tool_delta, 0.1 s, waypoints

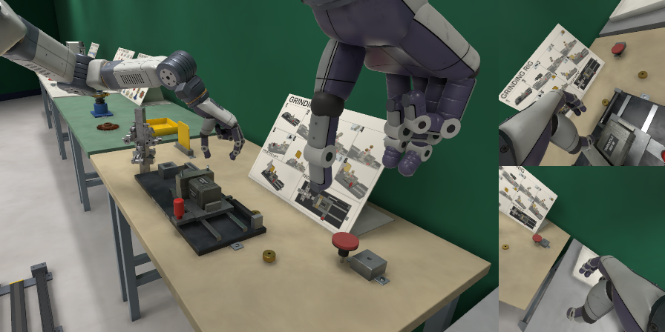R 95 99 252, 0 100 0, 87 0 49, 71, tips 15 4 124, 23 90 126, 6 90 125, -10 41 66, -22 39 59. L -61 299 799, -3 100 1, -99 -3 -12, 47, tips 15 -15 125, 24 -77 126, 6 -77 126, -10 -41 66, -22 -39 60. Base. Camera 466, 1 38 92, 100 -4 0

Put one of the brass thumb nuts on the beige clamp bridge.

R499499500500500500501t500500500i500500500m500500500r500500500l500500500 L509481500501500515497t500498500i500501500m500501500r500500500l501499500 B500500500
